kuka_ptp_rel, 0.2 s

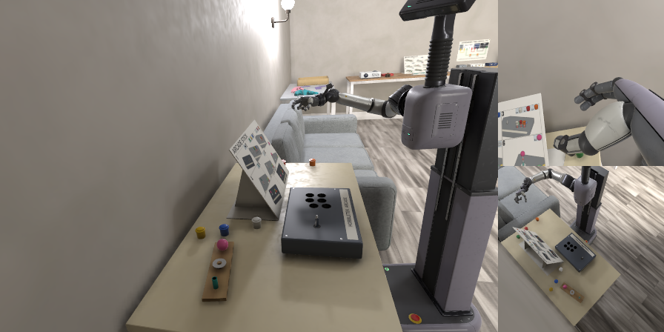R joints 141 116 54 115 103 31 -138, 478 -345 283, 55 76 -35, 83 -52 20, 50, tips 13 7 104, 20 70 106, 5 69 105, -9 34 56. Torso joints 743. Base. Camera 640 1049 553, 7 -93 -37, -100 -4 -9

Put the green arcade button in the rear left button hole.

PTP_REL {A1 -0.41, A2 -9.61, A3 -7.43, A4 -5.52, A5 -0.63, A6 -4.41, A7 0.79}
GRIP(42.2)
SET_thumb({thumb_x 0.0, thumb_y 7.0, thumb_z -0.5})
SET_index({index_x 0.0, index_y -2.9, index_z -0.5})
SET_middle({middle_x 0.0, middle_y -1.0, middle_z -0.4})
SET_ring({ring_x 0.0, ring_y 0.6, ring_z -1.6})
